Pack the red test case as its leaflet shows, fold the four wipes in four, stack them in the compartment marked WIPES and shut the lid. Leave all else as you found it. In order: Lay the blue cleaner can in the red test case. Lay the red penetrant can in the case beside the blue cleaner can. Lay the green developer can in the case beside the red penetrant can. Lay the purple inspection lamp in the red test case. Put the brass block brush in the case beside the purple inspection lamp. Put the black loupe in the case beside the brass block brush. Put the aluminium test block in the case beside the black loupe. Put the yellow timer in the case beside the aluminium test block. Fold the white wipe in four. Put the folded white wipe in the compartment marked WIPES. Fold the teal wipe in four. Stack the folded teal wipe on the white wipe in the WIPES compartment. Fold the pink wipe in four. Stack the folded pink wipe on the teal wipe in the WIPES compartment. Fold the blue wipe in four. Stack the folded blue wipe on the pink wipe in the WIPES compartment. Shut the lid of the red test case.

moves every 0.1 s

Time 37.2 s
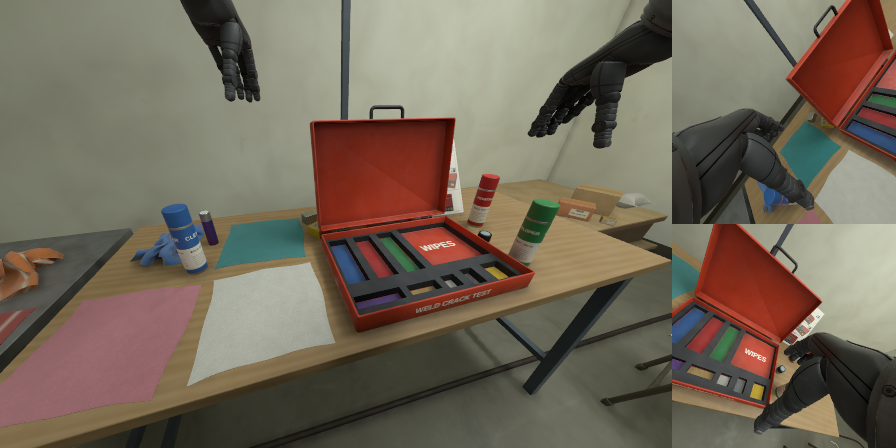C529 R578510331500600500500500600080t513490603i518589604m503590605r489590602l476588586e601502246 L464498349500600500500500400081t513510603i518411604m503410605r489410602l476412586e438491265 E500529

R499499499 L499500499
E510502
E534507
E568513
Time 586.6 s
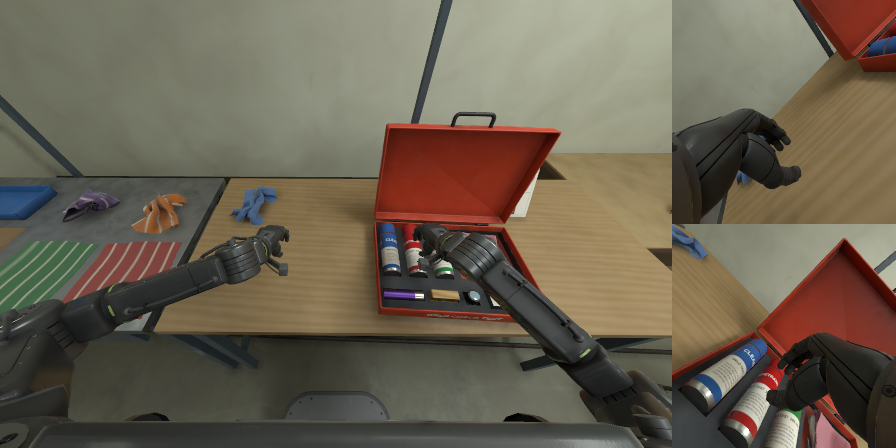C549 R554625338498597523490477597030t513518605i518560605m504561605r490561602l477563591e606605249 L463629341505596527482528406030t512482604i518439605m503439605r490439602l477437591e389589269 E500549

R451505494502496501500 L511496500
R454505494502496500500 L511497499499500500500
R458504494501496500500 L509497499
R465504495 L508498499499500500500
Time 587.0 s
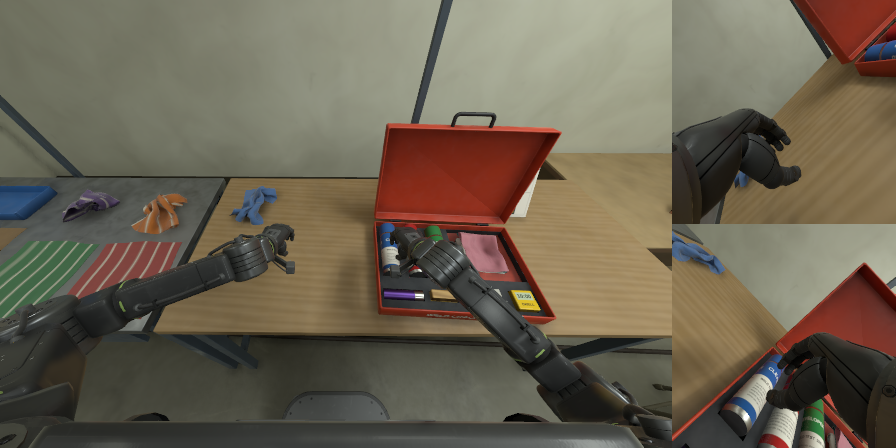C549 R540627337497597525486475596030t513518605i518560605m504561605r490561602l477563591e596612253 L466628341505596526483527405030t512482604i518439605m503439605r490439602l477437591e392591272 E500549

R473502496501498501500 L506498500e505499508
R483502497 L504498500
hold
hold
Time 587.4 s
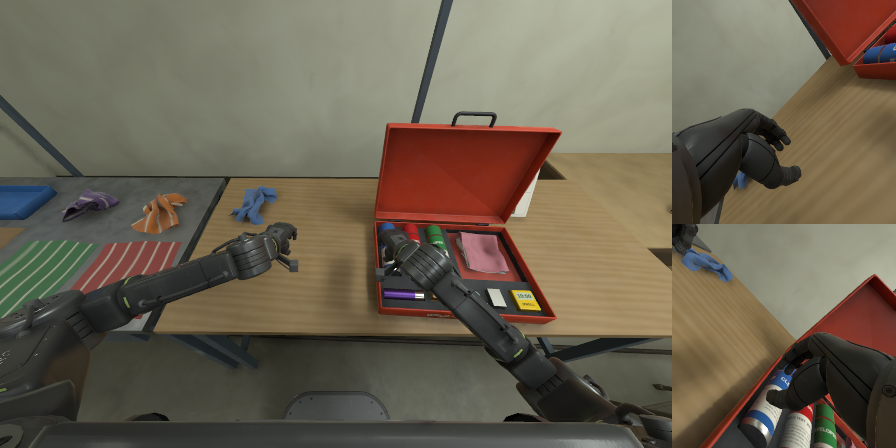C549 R532627336496597526484474595030t513518605i518560605m504561605r490561602l477563591e591615254 L468627341505596526483526405030t512482604i518439605m503439605r490439602l477437591e393590273 E500549

hold
L500500498
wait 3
R501499500
L499500499
hold
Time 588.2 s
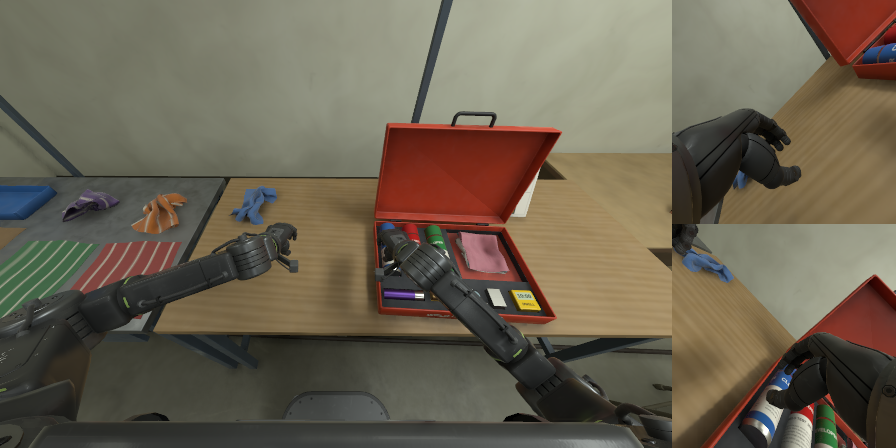C549 R532627336495597526484474595030t513518605i518560605m504561605r490561602l477563591e591615254 L468627341505596526482526405030t512482604i518439605m503439605r490439602l477437591e393590273 E500549

R501499499
hold
hold
hold
R500500499 B501503500
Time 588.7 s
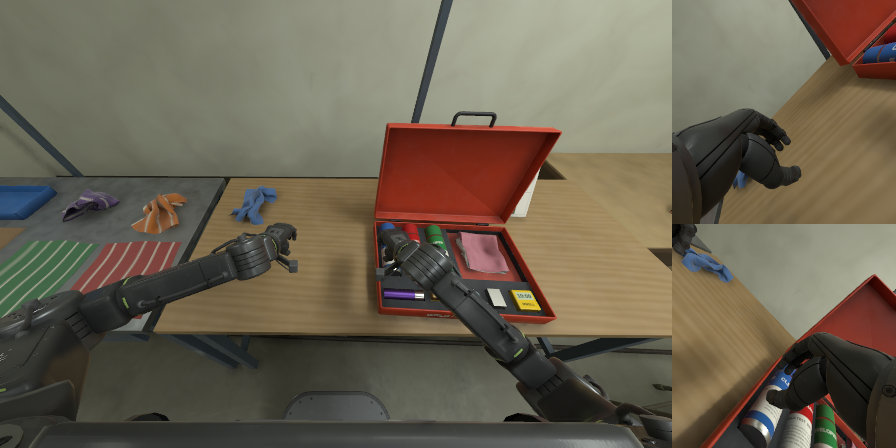C549 R532627336495597526484474595030t513518605i518560605m504561605r490561602l477563591e591615254 L467627341505596526483526405030t512482604i518439605m503439605r490439602l477437591e393590273 E500549

B505513500
B511527499
B517539499
B521549499
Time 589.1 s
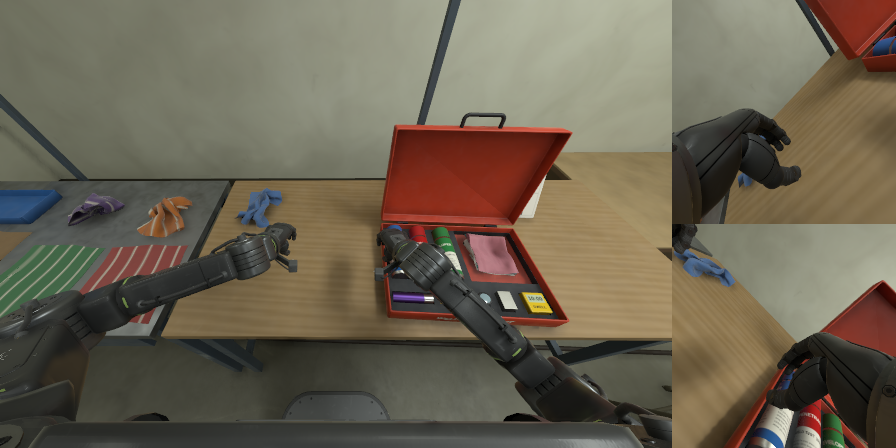C549 R531628337495596526484474595030t513518605i518560605m504561605r490561602l477563591e589615256 L466627342505596526482526405030t512482604i518439605m503439605r490439602l477437591e391590274 E500549

B523554500
B523555499
B522551499
R503499497500500500500 L503498497500500501500 B519544499
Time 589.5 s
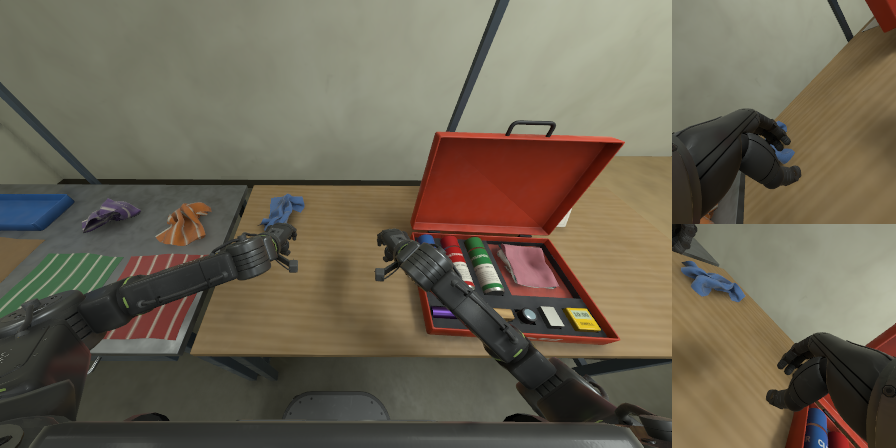C549 R532628336496597525484474595030t513518605i518560605m504561605r490561602l477563591e590615255 L468628341505597526483526405030t512482604i518439605m503439605r490439602l477437591e391590274 E500549

R503499498 B514534500
B509521500
R503499498
B500501500
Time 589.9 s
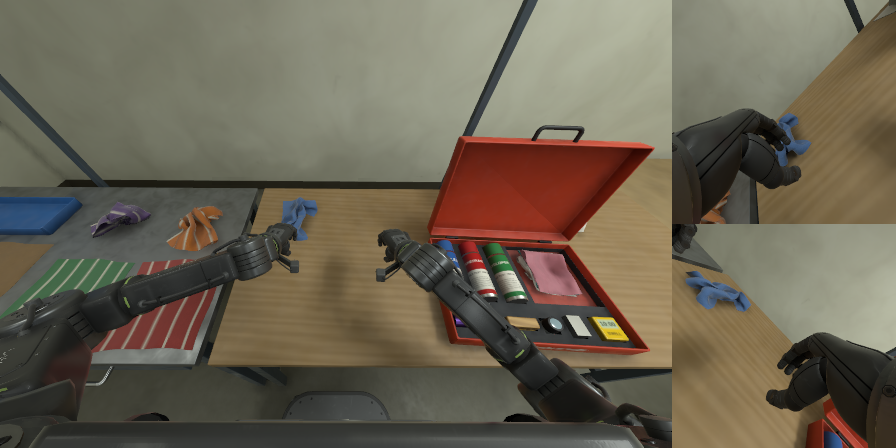C549 R533627335496597525484474595030t513518605i518560605m504561605r490561602l477563591e594615253 L469628340505597525482526405030t512482604i518439605m503439605r490439602l477437591e395590273 E500549

hold
B501502500
B502503500
B502505500
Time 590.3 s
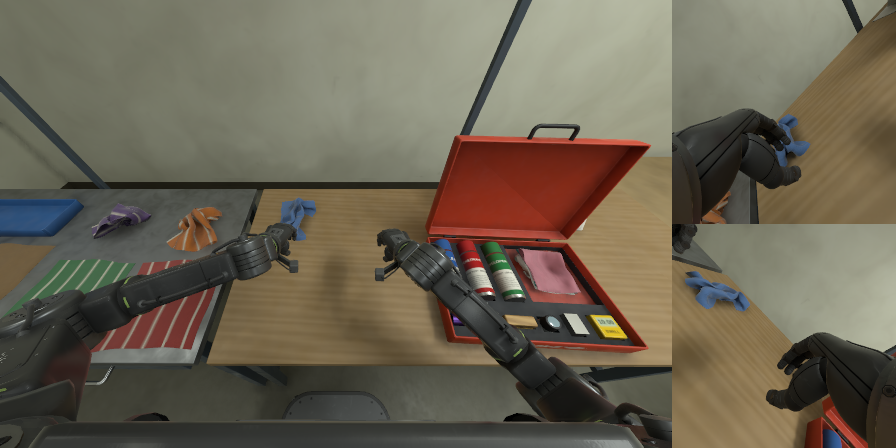C549 R532627336495597525484474595030t513518605i518560605m504561605r490561602l477563591e591615255 L467627341504597526482526405030t512482604i518439605m503439605r490439602l477437591e392590274 E500549

B502505500
B502506500
B503506500
B503507500
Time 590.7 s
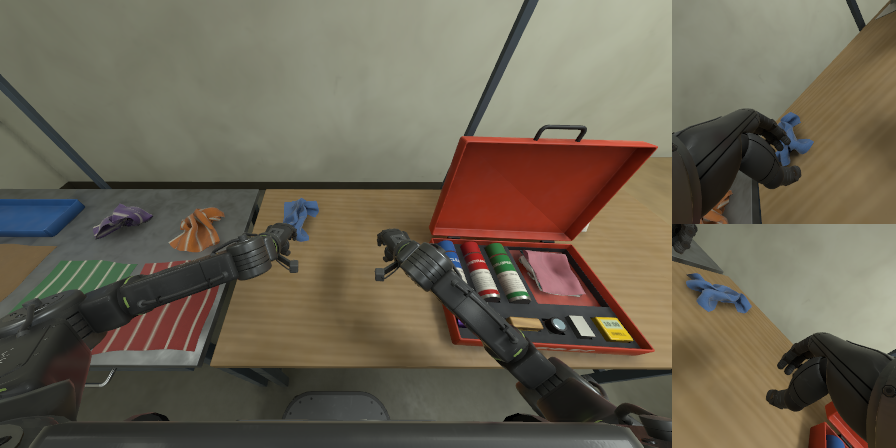C549 R532627336495597525484474595030t513518605i518560605m504561605r490561602l477563591e591615255 L467627341505597526482526405030t512482604i518439605m503439605r490439602l477437591e393590274 E500549

B503508500
B503508499
B504509499
B504509500
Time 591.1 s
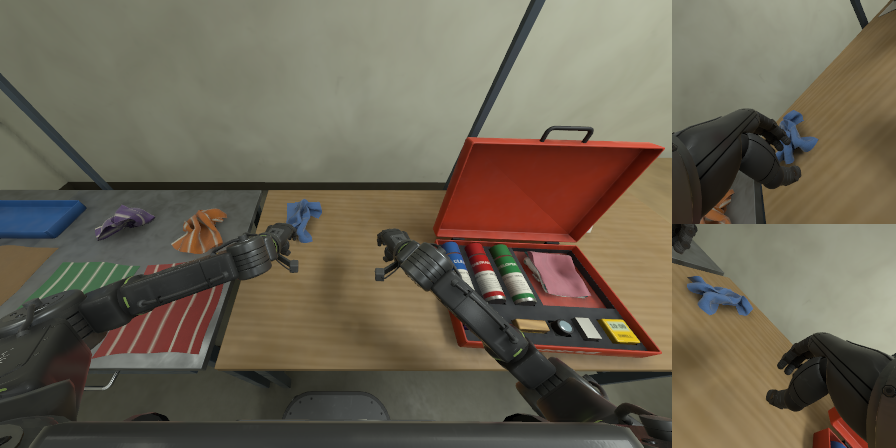C549 R532627336496597525484474595030t513518605i518560605m504561605r490561602l477563591e591615255 L468627341505597526482526405030t512482604i518439605m503439605r490439602l477437591e393590273 E500549

B504509500
B504509500
B504510500
B504510500
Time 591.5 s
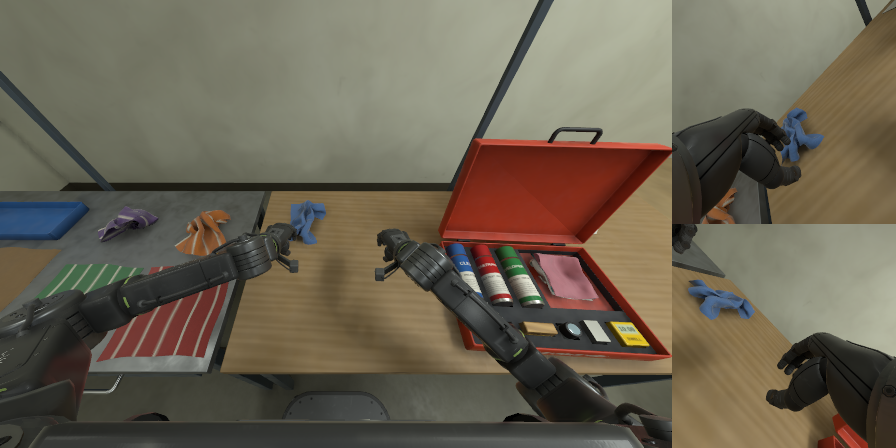C549 R532628336495597525484474595030t513518605i518560605m504561605r490561602l477563591e591615254 L467627341505597525482526405030t512482604i518439605m503439605r490439602l477437591e393590273 E500549

B504510500
B505510500
B505510500
B504510500
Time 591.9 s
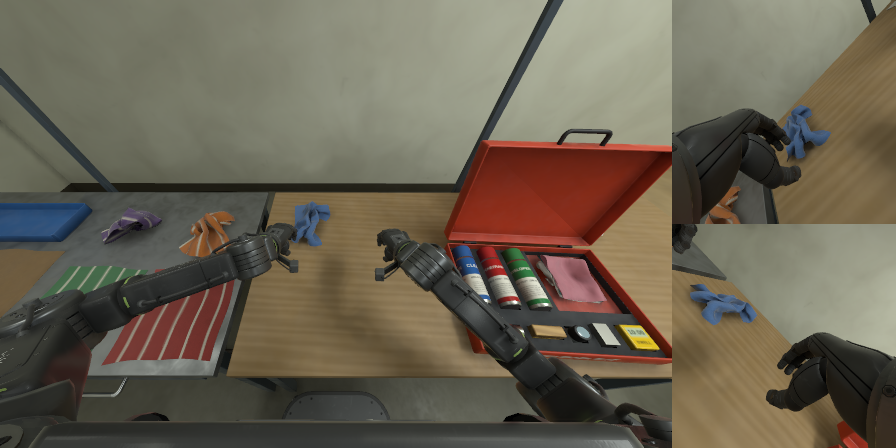C549 R532627336496597525484474595030t513518605i518560605m504561605r490561602l477563591e591615255 L467627341505597526482526405030t512482604i518439605m503439605r490439602l477437591e393590273 E500549

B503510500
B504510500
B504509500
B504508500
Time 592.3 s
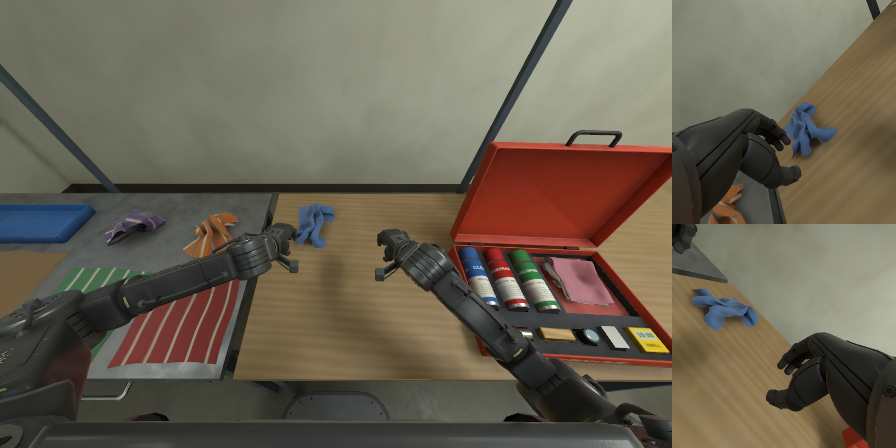C549 R532627336496597525484474595030t513518605i518560605m504561605r490561602l477563591e591615255 L468627341505597526482526405030t512482604i518439605m503439605r490439602l477437591e393590274 E500549

B503507499
B503507499
B503507500
B502506500
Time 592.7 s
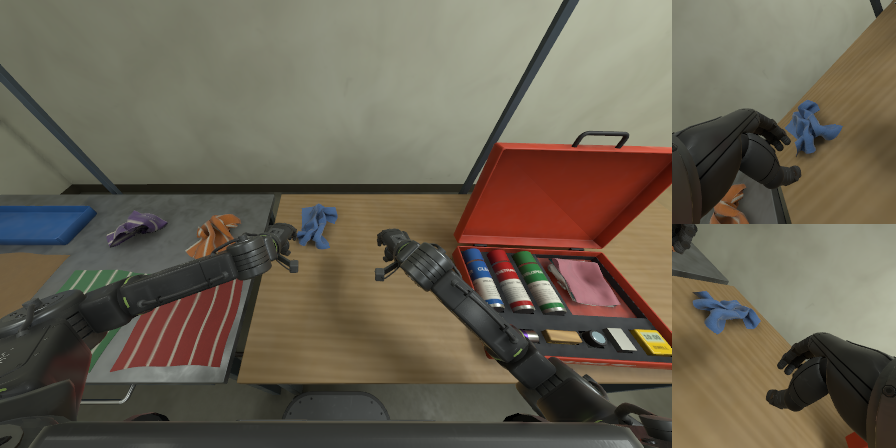C549 R532627336495597525484474595030t513518605i518560605m504561605r490561602l477563591e591615255 L467627341505597525482526405030t512482604i518439605m503439605r490439602l477437591e392590273 E500549

B502505500
B502504500
B502504500
hold
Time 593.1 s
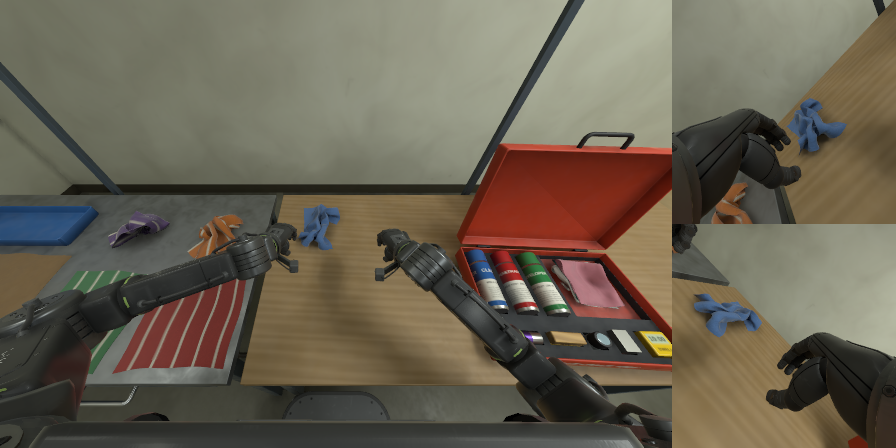C549 R532628336496597525484474595030t513518605i518560605m504561605r490561602l477563591e591615254 L467627341505597525482526405030t512482604i518439605m503439605r490439602l477437591e393590273 E500549

B501502500
hold
hold
hold
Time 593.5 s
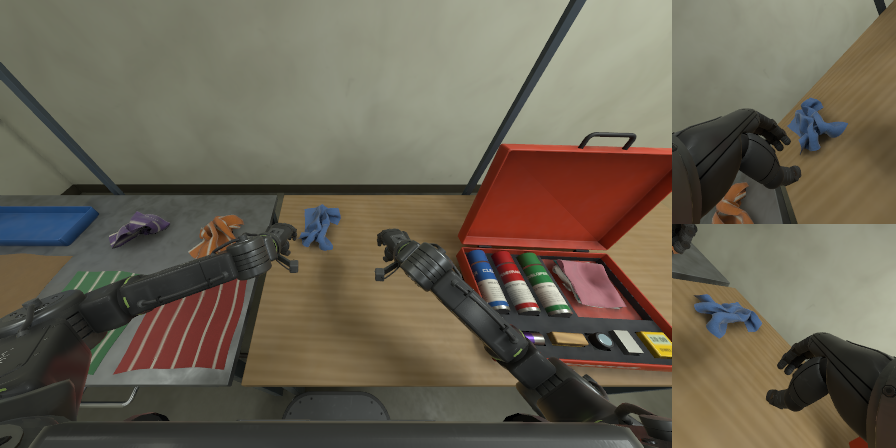C549 R532627336496597525484474595030t513518605i518560605m504561605r490561602l477563591e591615254 L468627341505597525482526405030t512482604i518439605m503439605r490439602l477437591e393590273 E500549

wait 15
Ri500501500r500501500 Lt500501501i500499500m500499500r500499500l500499500
R497501501t500494500i500506500m500506500r500506500l500505500 L500501501t500505501i500495500m500495500r500495500l500495500
R492502504500499500500t500490500i500510500m500510500r500510500l501507500 L499502503501499500500
R487504507 L498504507502498500500
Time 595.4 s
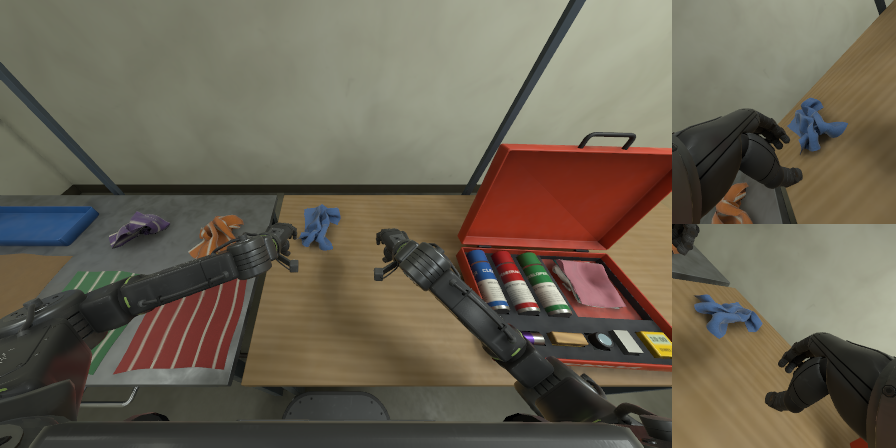C549 R531628337495597525484474595040t513513605i518566605m504566605r490566602l477567592e590615255 L467628341504597526483526405038t512486605i518435605m503435605r490435602l476433591e393590274 E500549

R483506510499498500500 L497505509502497500500
R479507512499498500500l500502500 L497506511502496500500
R477508513499498500500l500502500 L497507513503496500500
R476508513499498500500l500502500 L497508514503496500500
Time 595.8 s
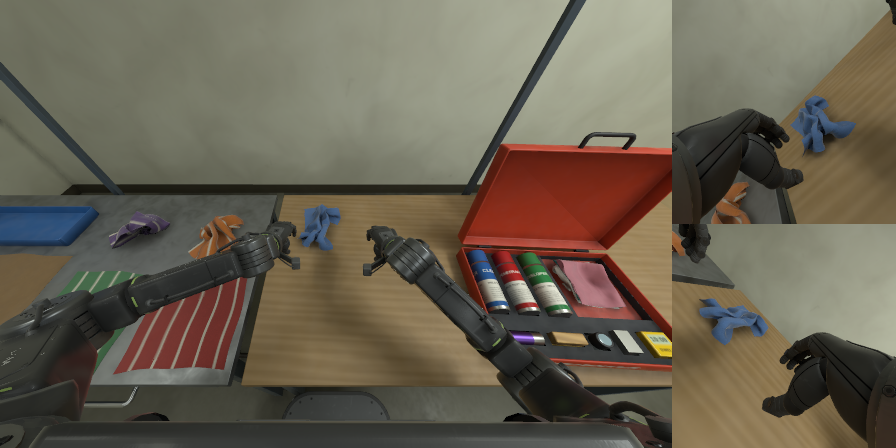C549 R525630340495597524482475595050t513508605i518570605m504571605r490571602l477571592e585617259 L466630345504596528486528405040t512487605i518434605m503434605r490434602l477432591e395592274 E500549

R477508513499498500500 L496509515503496500500
R477508513499498499500 L496509515503495499500
R477508514499498499500 L496509514503495499500
R477508514499498500500 L496508514503495500500
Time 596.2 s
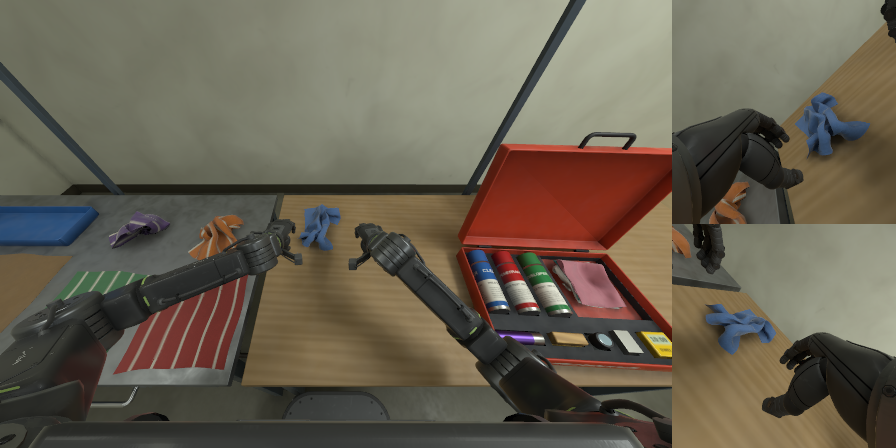C549 R517633345495597522479477595050t513508605i518570605m504571605r490571602l477572592e578618264 L465633350503595531491531405040t512487605i518434605m503434605r490434602l477432591e397594274 E500549

R477508513499497500500 L496508515504496500500
R477508513 L496508515504496500500
R477508513500498500500 L496508514503496500500
R477508513500498500500 L497508513503496500500
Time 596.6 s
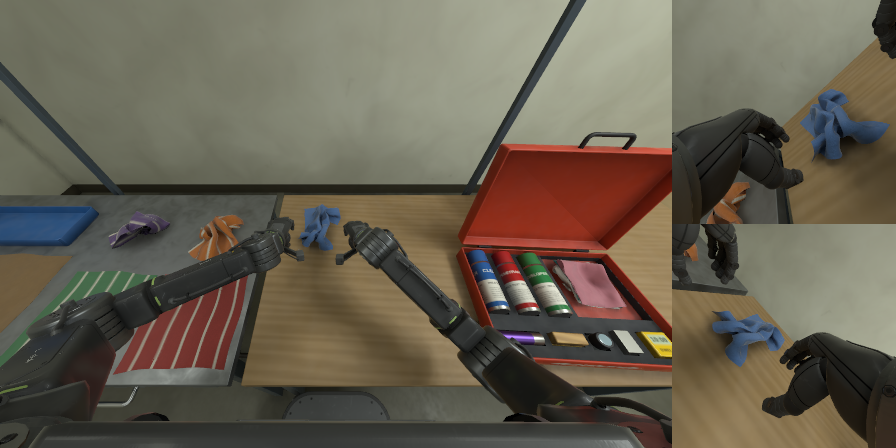C549 R509636350495598521477478595050t513508605i518570605m504571605r490571602l477572592e571618269 L464636356501594535496535406040t512487605i518434605m503434605r490434602l477432591e399596275 E500549

R478508513499498500500 L497507512503496500500
R482506511499498500500 L498506510
R486505508 L499504507502498500500
R492502504 L499502504501498500500
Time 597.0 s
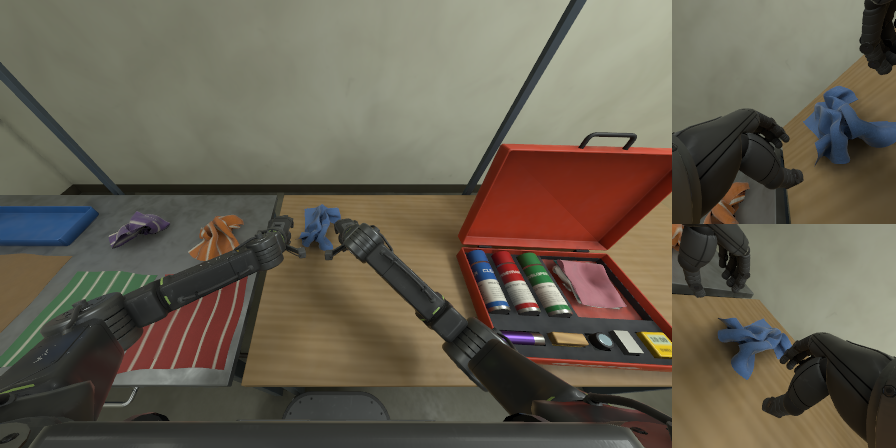C549 R503639354495598520475480595050t513508605i518570605m504571605r490571602l477572592e565617272 L463638359500593537499537407040t512487605i518434605m503434605r490434602l477432591e402598276 E500549

hold
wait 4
L501499499
hold
hold
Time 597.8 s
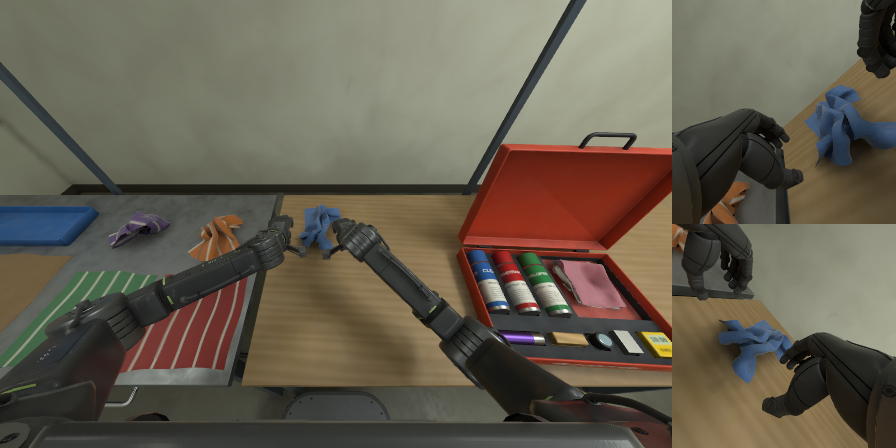C549 R502639354495598520475479595050t513508605i518570605m504571605r490571602l477572592e564617273 L463638360500593537500537407040t512487605i518434605m503434605r490434602l477432591e402598276 E500549

L501502502497501498500t501493500i500505500m500505500r500505500l500507500
L500505505493501496500e501493508
L499509509488501494500i500505500m500505500r500505500
L499512511485501493500t500496499i500502500m500501500r500503500
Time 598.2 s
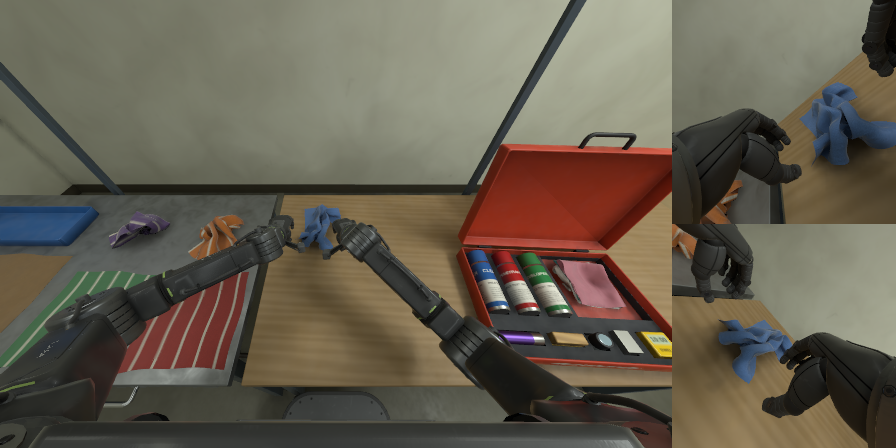C549 R502639354495598520475479595050t513508605i518570605m504571605r490571602l477572592e564617273 L462641362504596529501529404028t513480605i518440605m503440605r490440602l476439591e403597278 E500549

L499513512483501492500t500492498i500504499m500502499
L499513513482502492500t499500500i500502500m500502500
L499513513483502492500i500501500
L499513512484502493500t500504501
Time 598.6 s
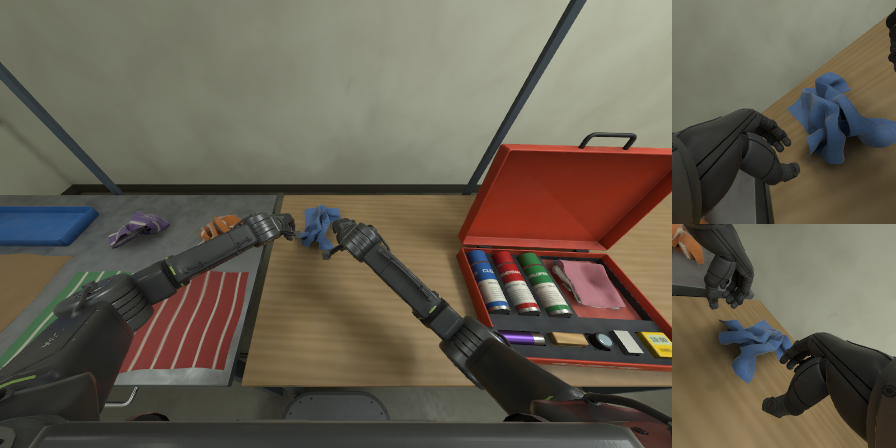C549 R502639354495598520475479595050t513508605i518570605m504571605r490571602l477572592e564617272 L462646366513599509501509400025t512479605i518442605m503441605r490441602l476439591e405594282 E500549

L501512509488501494500t500502500
L503511505492500496500
L503512502
L504511500
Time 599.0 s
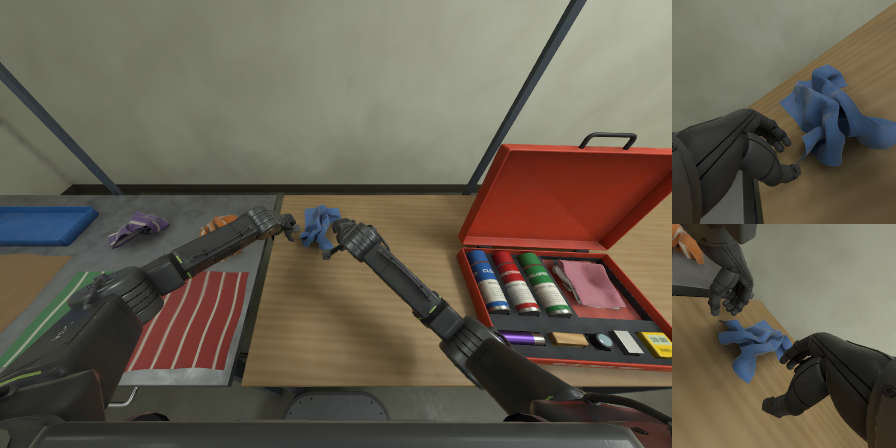C549 R502639354495598520475479595050t513508605i518570605m504571605r490571602l477572592e564617272 L463650367517598500500500400026t512480604i518442605m503442605r490441602l476439591e408593285 E500549

L505510499
L506509499
L507506499
L507504499
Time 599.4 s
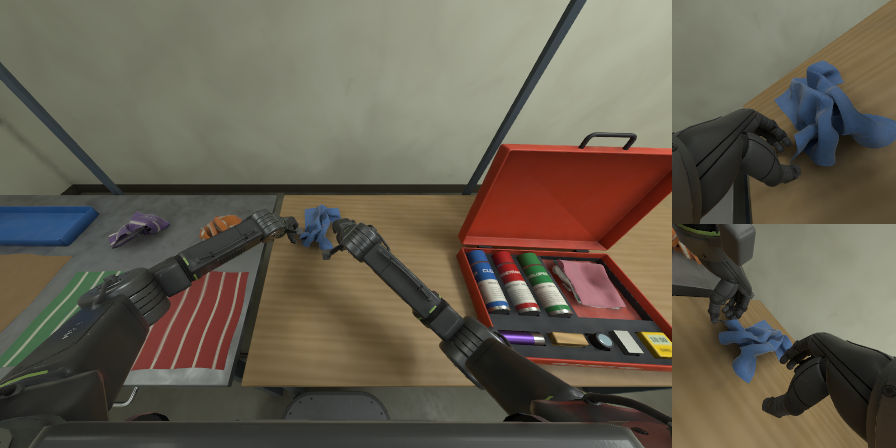C549 R502639354495598520475479595050t513508605i518570605m504571605r490571602l477572592e564617272 L465653367517598500501500400026t512480604i518442605m503442605r490441602l476439591e410595286 E500549

L507501499
L506500499
hold
L503500499
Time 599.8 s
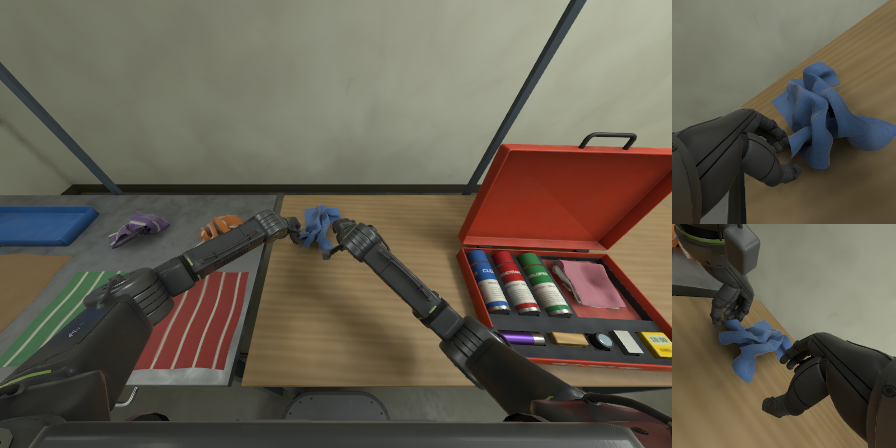C549 R502639354495598520475479595050t513508605i518570605m504571605r490571602l477572592e564617272 L466653368517598500501500400026t512480604i518442605m503442605r490441602l476439591e412595286 E500549

hold
hold
hold
L501499499t500497500i500502500m500503500r500502500l500503500
L502499499t500495500i500505500m500505500r500504500l500506500
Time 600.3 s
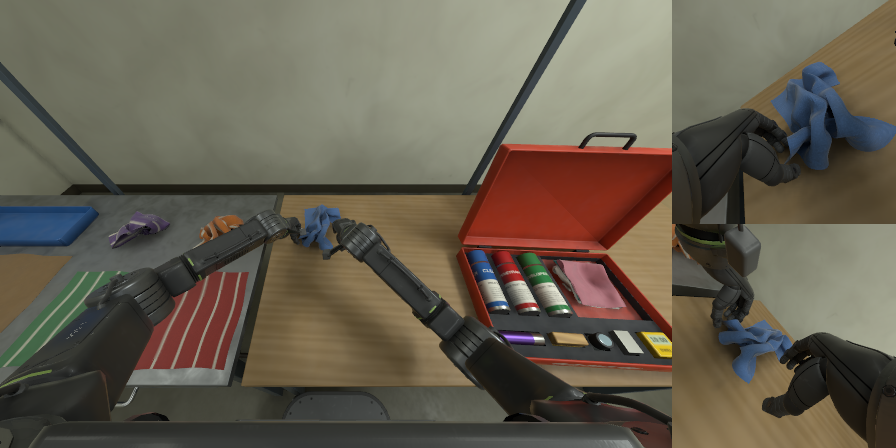C549 R502639354495598520475479595050t513508605i518570605m504571605r490571602l477572592e564617272 L467654367517598500501500400023t512479604i518443605m503443605r490442602l476441591e412595286 E500549

Lt500495500m500505500r500504500
L502499499t500496500i500505500m500505500r500504500l501505500
L502499499t500496500i500505500m500505500r500504500l501505500
Lt500496500i500505500m500505500r500504500l500505500
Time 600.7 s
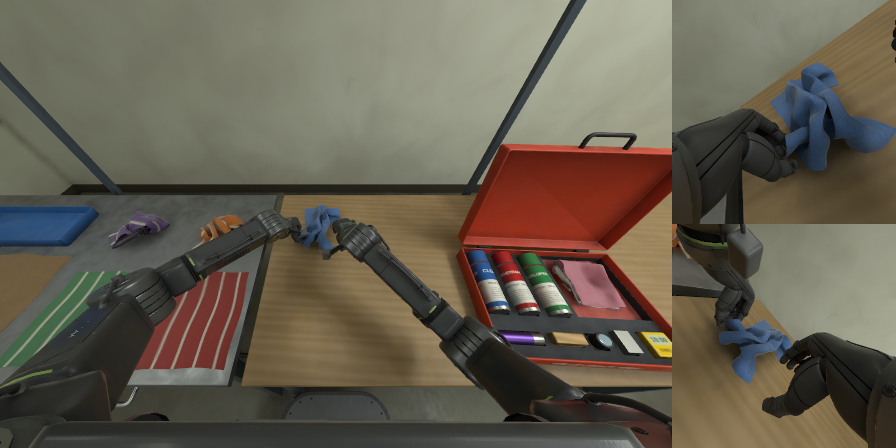C549 R502639354495598520475479595050t513508605i518570605m504571605r490571602l477572592e564617272 L467654367517598500501500400011t513473605i518449605m503450605r490447602l477448591e412596286 E500549

Lt500496500i500505500m500505500r500505500l500504500
Lt500495500i500505500m500505500r500505500l500504500
Lt500495500i500505500m500505500r500505500l500504500
Lt500495500i500506500m500505500r500505500l500504500
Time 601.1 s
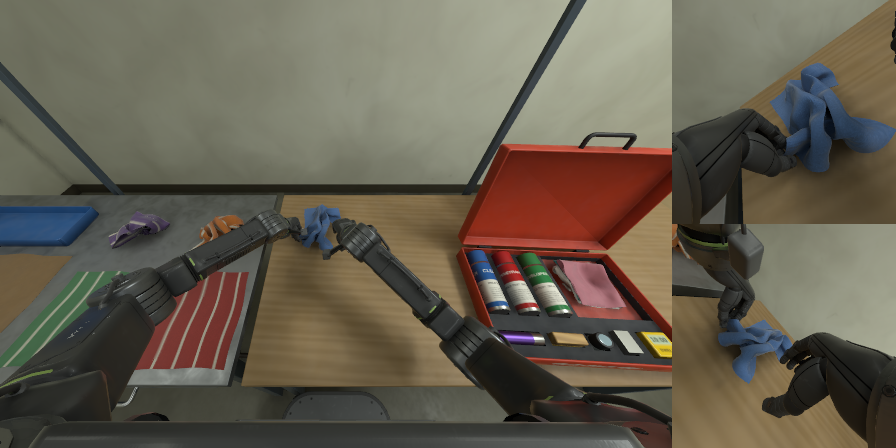C549 R502639354495598520475479595050t513508605i518570605m504571605r490571602l477572592e564617272 L467654367517598500501500400001t513468605i518454606m503455605r490453602l477452591e412596286 E500549

Lt500495500i500506499m500505500r500505500l500505500
Lt500494500i500506499m500506500r500505500l500505500
Lt500492499i500506498r500505500l500505500
Li499504499m500503499r500505500
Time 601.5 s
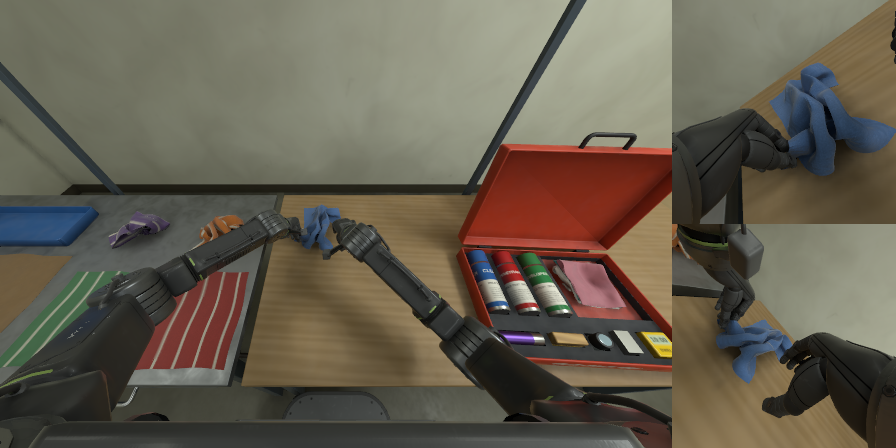C549 R502639354495598520475479595050t513508605i518570605m504571605r490571602l477572592e564617272 L467654367517598500501500400000t512469606i519458605m503459607r490459602l476458592e412596286 E500549

Lt501487496i499506498m500504497
Lt502482494i498508497m501506497
hold
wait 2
L499498498
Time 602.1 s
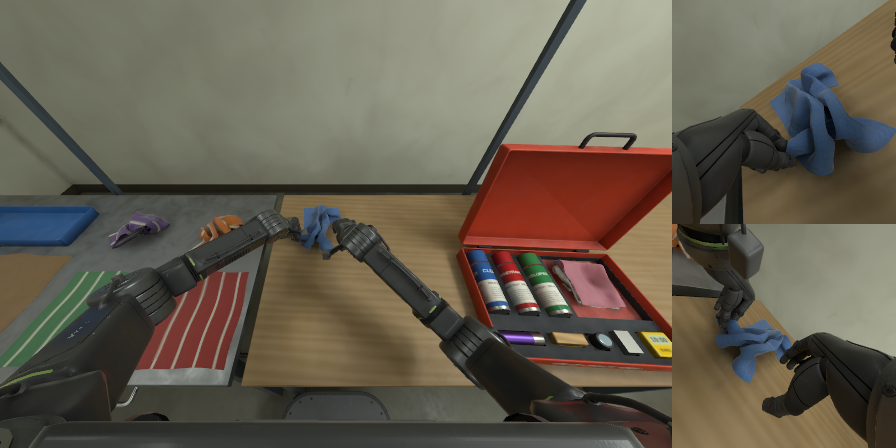C549 R502639354495598520475479595050t513508605i518570605m504571605r490571602l477572592e564617272 L467654368517598500501500400000t511467606i517458606m504460607r490462602l476460592e412596286 E500549

L497496498
L494494497
L492493497
L490492497
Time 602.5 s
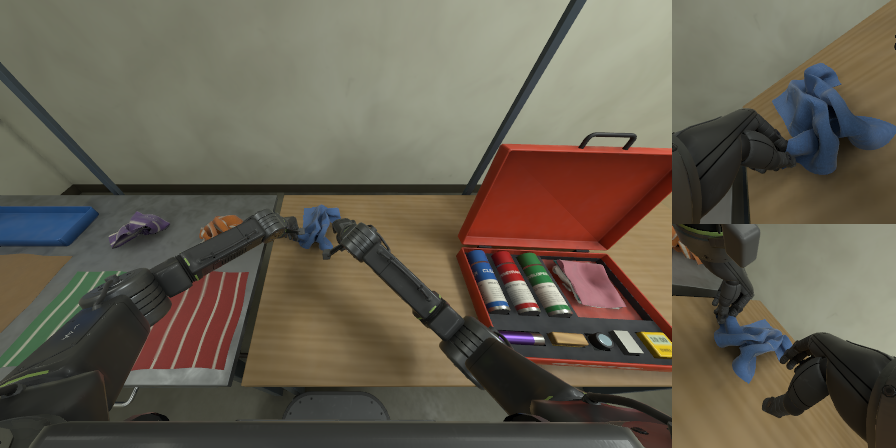C549 R502639354495598520475479595050t513508605i518570605m504571605r490571602l477572592e564617272 L465652367517598500501500400000t511467606i517458606m504460607r490462602l476460592e411595286 E500549

L489492497
L489491497
L489491497e490492499
L489491496501501500500
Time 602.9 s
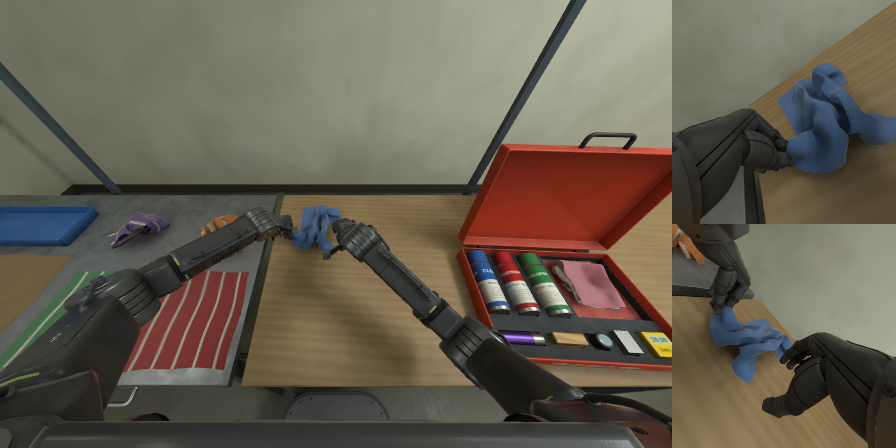C549 R502639354495598520475479595050t513508605i518570605m504571605r490571602l477572592e564617272 L462649366517598500501500400000t511467606i517458606m504460607r490462602l476460592e407593285 E500549

L489491496
L488492495502502501500
L488492494503502502500
L487492493504503503500
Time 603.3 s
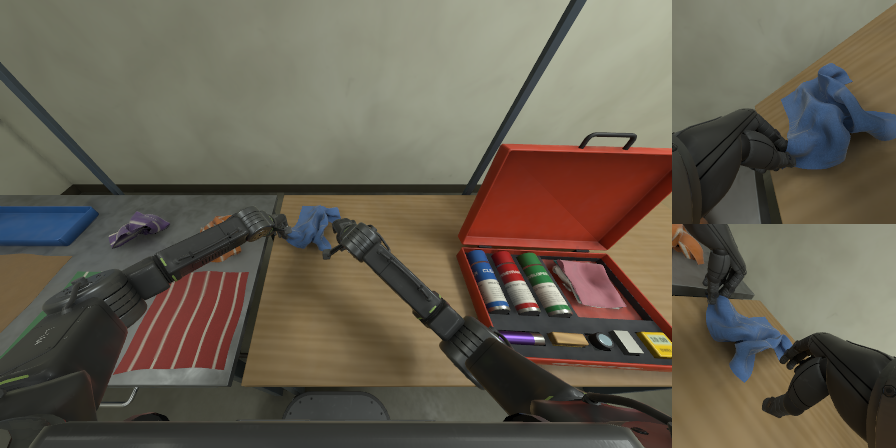C549 R502639354495598520475479595050t513508605i518570605m504571605r490571602l477572592e564617272 L458647365517599502499502400000t511467606i517458606m504460607r490462602l476460592e403591283 E500549

L487492492505503503500
L487492492506503504500
L488493492506503503500
L490494494505503503500
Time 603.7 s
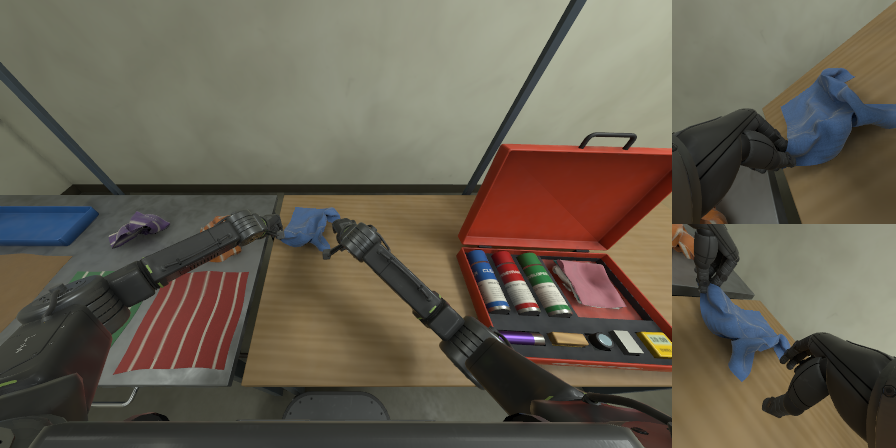C549 R502639354495598520475479595050t513508605i518570605m504571605r490571602l477572592e564617272 L453645363513599508495509401000t511467606i517458606m504460607r490462602l476460592e398590279 E500549

L492495495504503502500
hold
L498498498
hold
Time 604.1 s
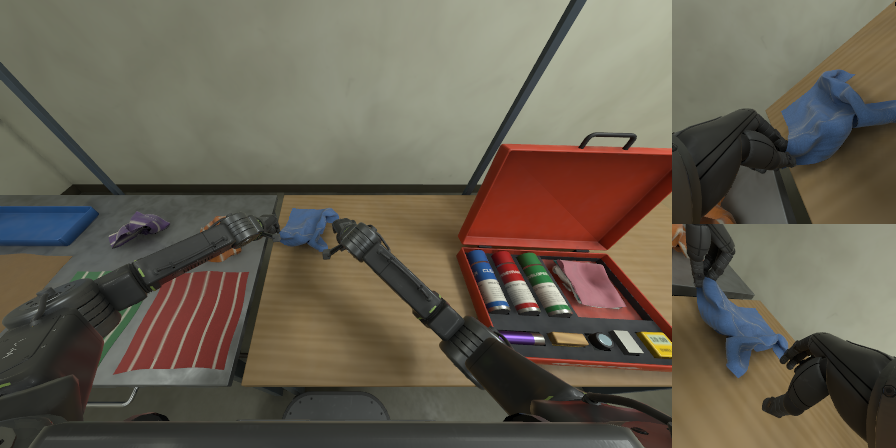C549 R502639354495598520475479595050t513508605i518570605m504571605r490571602l477572592e564617272 L451644362512599510493511401000t511467606i517458606m504460607r490462602l476460592e396589278 E500549

L500499499
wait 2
R500499499e510492509
Re523480522
Re532468533
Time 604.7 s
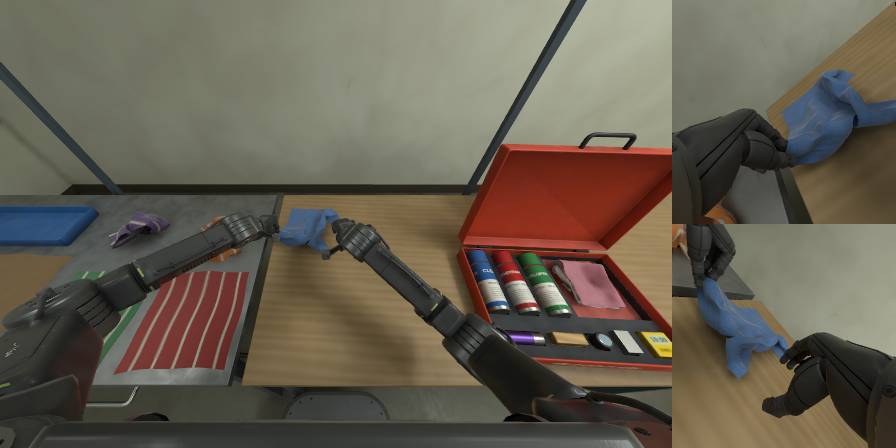C549 R502639354495598520475479594050t513508605i518570605m504571605r490571602l477572592e567615275 L451644362512599510493511401000t511467606i517458606m504460607r490462602l476460592e396589278 E500549

Re534459538
R502500499e531453539
R502500499e525449538
Re518447536
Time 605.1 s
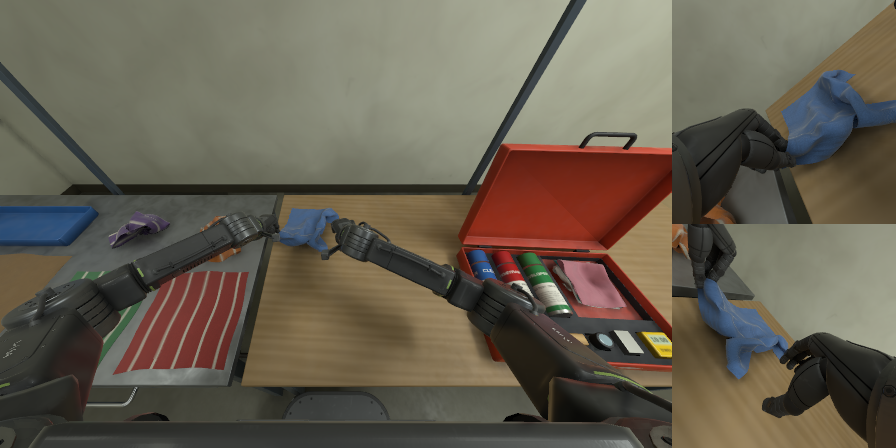C549 R501639354495598521475479594050t513508605i518570605m504571605r490571602l477572592e577601287 L451644362512599510493511401000t511467606i517458606m504460607r490462602l476460592e396589277 E500549

Re512445534
Re506444532
Re500444530
Re493442529
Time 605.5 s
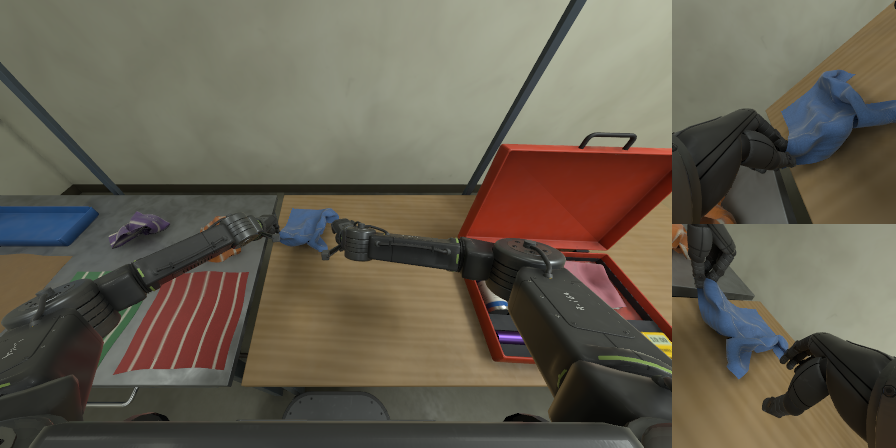C549 R501639354495598521475479594050t513508605i518570605m504571605r490571602l477572592e580584298 L451644362512599510493511401000t511467606i517458606m504460607r490462602l476460592e396589277 E500549

Re487441526
R501500500499501500500e483450521
R499502500497505500500e481470514 L500499499500502500500
R496504501496511501500 L500499499501504499500
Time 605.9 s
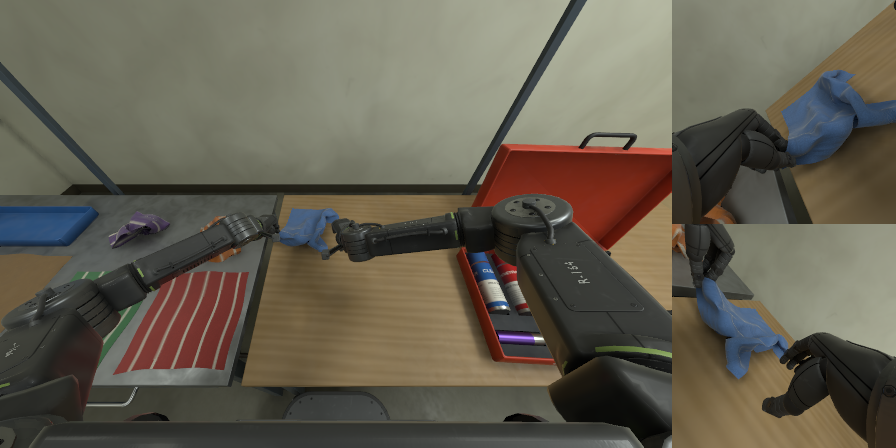C549 R501639354495598520476479595050t513508605i518570605m504571605r490571602l477572592e575568305 L451644362512599510492511401000t511467606i517458606m504460607r490462602l476460592e396589277 E500549

R492506502494516502500 L500499499501505499500
R489506503493518503500e475507505 L500499499501507498500
R488507503493520503500e473509504 L500499499501508498500
R488508503493520503500e472510503 L500499499501509497500
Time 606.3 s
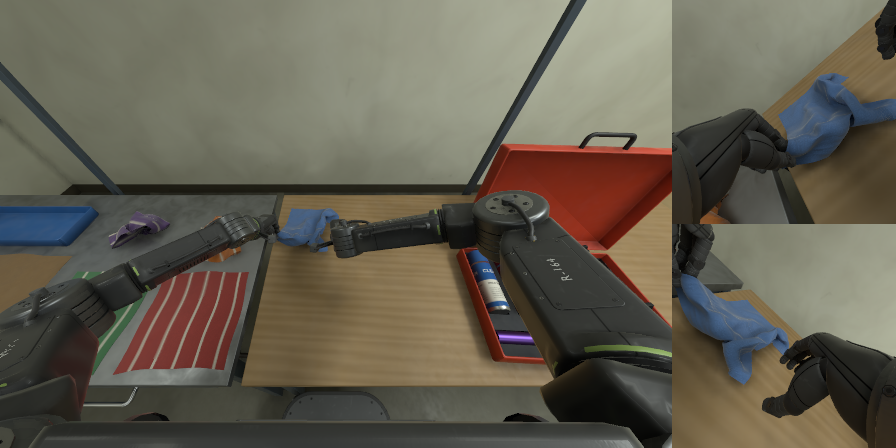C549 R498642355495599514495486599050t513508605i518570605m504571605r490571602l477572592e568569307 L451644362514598510485513402000t511467606i517458606m504459607r490462602l476460592e395588277 E500549

R488508503493521503500e471511502 L500499499501508498500
R488508503493521503500 L500499499501507498500
R488508503493521503500 L501499499501506498500
R489508503493521503500 L501499499501505498500
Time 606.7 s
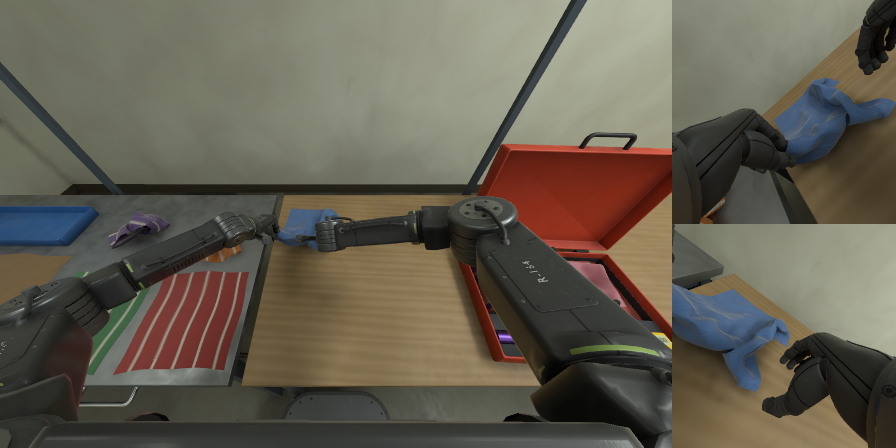C549 R494645357494600507520495598050t513508605i518570605m504571605r490571602l477572592e559573307 L451644362517598510477514404000t511467606i517458606m504459607r490462602l476460592e394586277 E500549

R489508503493520503500
R490509502494517503500
R492510501496512502500
R495511501498508501500
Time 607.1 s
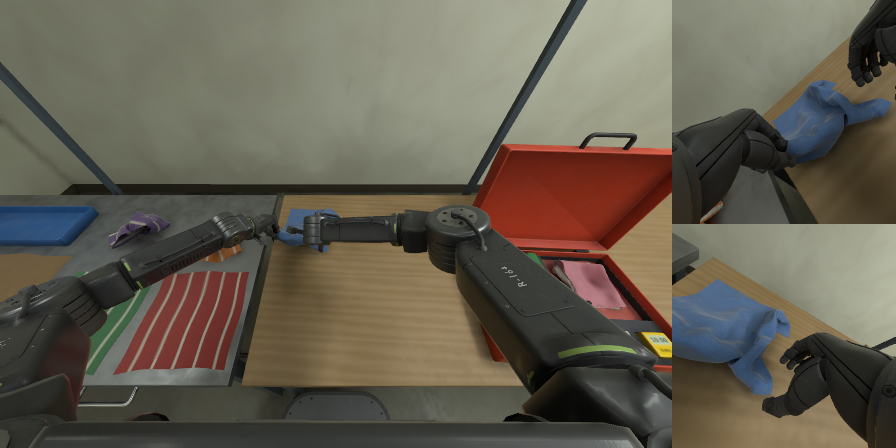C549 R491647358492600501537502593050t513508605i518570605m504571605r490571602l477572592e551577306 L451644362519598510475515404000t511467606i517458606m504459607r490462602l476460592e394586277 E500549

R497511501
R498512500
R498512500500500500500
R498511499
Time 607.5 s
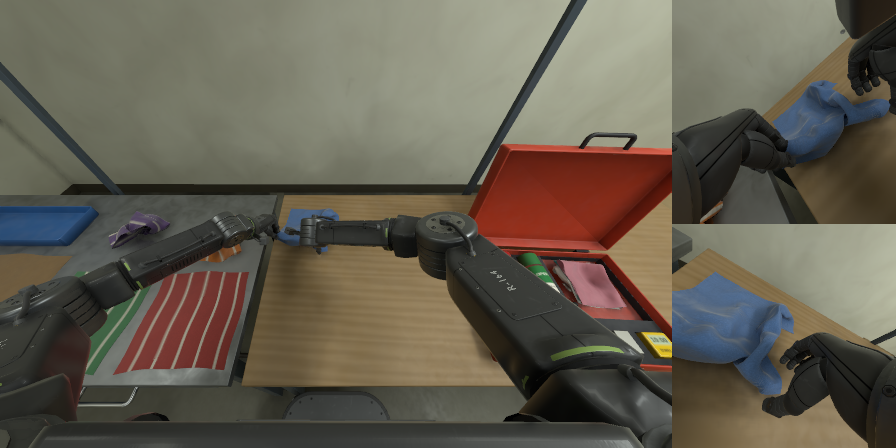C549 R489652358492600500542503591050t513508605i518570605m504571605r490571602l477572592e547579305 L451644362519598510475515404000t511467606i517458606m504459607r490462602l476460592e393586277 E500549

R499510499
R500507499
R500504499
hold
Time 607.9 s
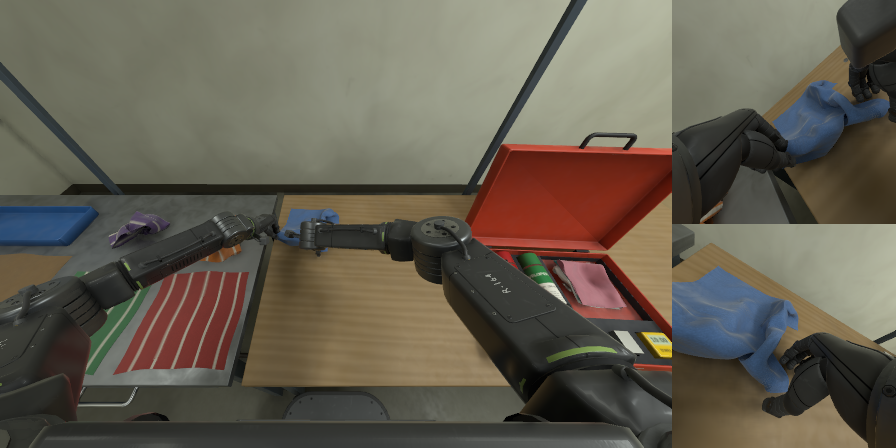C549 R489655358492600500542504591050t513508605i518570605m504571605r490571602l477572592e546581304 L451644362519598510475515404000t511467606i517458606m504459607r490462602l476460592e394586277 E500549

hold
hold
R501500500t500502500i500498500m500498500r500498500l500497500
Rt500505500i500495500m500495500r500495500l500495500
Ri500495500l499495500
